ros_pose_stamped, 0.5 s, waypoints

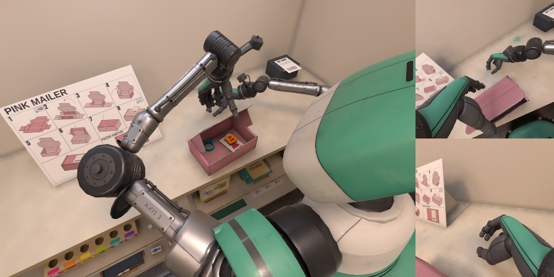R 646 -8 59, -15 73 -67, 98 19 -1, 21, tips 15 29 124, 24 65 126, 6 65 126, -10 40 66, -21 39 60. L 478 32 233, -29 -13 -95, -95 -5 30, 96, tips 15 13 123, 21 -101 126, 4 -107 125, -12 -107 122, -28 -104 102. Base. Camera 61 274 678, 58 -25 -77, -45 -89 -5
right_pose: {position: {x: 0.6460, y: -0.0085, z: 0.0595}, orientation: {x: -0.583, y: -0.702, z: -0.258, w: 0.318}}
right_gripper: {position: 0.0210}
right_thumb: {thumb_x: 0.0151, thumb_y: 0.0291, thumb_z: 0.1244}
right_index: {index_x: 0.0241, index_y: 0.0652, index_z: 0.1255}
right_middle: {middle_x: 0.0062, middle_y: 0.0651, middle_z: 0.1256}
right_ring: {ring_x: -0.0099, ring_y: 0.0401, ring_z: 0.0660}
right_little: {little_x: -0.0214, little_y: 0.0392, little_z: 0.0595}
left_pose: {position: {x: 0.4779, y: 0.0317, z: 0.2329}, orientation: {x: 0.723, y: -0.672, z: -0.062, w: 0.147}}
left_gripper: {position: 0.0960}
left_thumb: {thumb_x: 0.0153, thumb_y: 0.0130, thumb_z: 0.1227}
left_index: {index_x: 0.0210, index_y: -0.1014, index_z: 0.1256}
left_middle: {middle_x: 0.0042, middle_y: -0.1067, middle_z: 0.1249}
left_ring: {ring_x: -0.0123, ring_y: -0.1067, ring_z: 0.1216}
left_little: {little_x: -0.0280, little_y: -0.1039, little_z: 0.1021}
base: {forward: 0.0000, left: 0.0000, turn_left: 0.000}

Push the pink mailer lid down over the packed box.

right_pose: {position: {x: 0.6460, y: -0.0084, z: 0.0594}, orientation: {x: -0.583, y: -0.702, z: -0.257, w: 0.318}}
right_gripper: {position: 0.0209}
right_thumb: {thumb_x: 0.0145, thumb_y: 0.0289, thumb_z: 0.1248}
right_index: {index_x: 0.0242, index_y: 0.0651, index_z: 0.1256}
right_middle: {middle_x: 0.0062, middle_y: 0.0646, middle_z: 0.1260}
right_ring: {ring_x: -0.0099, ring_y: 0.0402, ring_z: 0.0654}
right_little: {little_x: -0.0211, little_y: 0.0392, little_z: 0.0596}
left_pose: {position: {x: 0.4319, y: 0.0158, z: 0.1846}, orientation: {x: 0.762, y: -0.636, z: -0.046, w: 0.115}}
left_thumb: {thumb_x: 0.0153, thumb_y: 0.0128, thumb_z: 0.1231}
left_index: {index_x: 0.0212, index_y: -0.1056, index_z: 0.1237}
left_middle: {middle_x: 0.0042, middle_y: -0.1069, middle_z: 0.1249}
left_ring: {ring_x: -0.0123, ring_y: -0.1069, ring_z: 0.1215}
left_little: {little_x: -0.0278, little_y: -0.1040, little_z: 0.1032}
base: {forward: 0.0001, left: 0.0000, turn_left: 0.000}
